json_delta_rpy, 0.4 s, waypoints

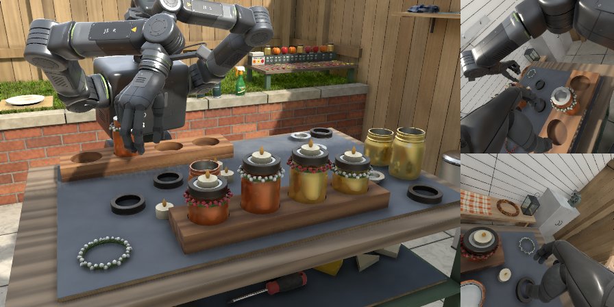R 638 -259 1028, 1 -1 -100, 49 -87 1, 49, tips 15 16 124, 24 80 126, 6 79 125, -10 40 66, -21 39 59. L 361 -104 1081, 1 -1 -100, -72 69 -2, 75, tips 15 -2 124, 24 -91 125, 6 -92 125, -10 -41 65, -21 -39 60. Base. Camera 1336 -568 1290, -75 55 -36, 59 81 0

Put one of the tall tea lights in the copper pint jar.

{"right": {"position": {"x": 30.0, "y": 14.7, "z": -84.9}, "rotation": {"roll": -0.1, "pitch": 0.3, "yaw": -11.3}, "grip": 0.50, "thumb": {"thumb_x": 0.0, "thumb_y": -1.1, "thumb_z": 0.0}, "index": {"index_x": 0.0, "index_y": -1.6, "index_z": 0.0}, "middle": {"middle_x": 0.0, "middle_y": -0.5, "middle_z": 0.0}, "ring": {"ring_x": 0.0, "ring_y": 0.0, "ring_z": 0.1}, "little": {"little_x": 0.3, "little_y": 0.0, "little_z": 0.1}}, "left": {"position": {"x": -0.9, "y": 151.3, "z": -3.0}, "rotation": {"roll": -0.1, "pitch": 0.0, "yaw": 2.1}, "thumb": {"thumb_x": 0.1, "thumb_y": -0.6, "thumb_z": 0.0}, "index": {"index_x": 0.0, "index_y": -0.2, "index_z": 0.0}, "middle": {"middle_x": -0.1, "middle_y": -0.8, "middle_z": 0.0}, "ring": {"ring_x": 0.0, "ring_y": 0.0, "ring_z": 1.0}, "little": {"little_x": 0.3, "little_y": -0.1, "little_z": 0.2}}, "base": {"forward": -0.2, "left": -0.1, "turn_left": 0.0}}
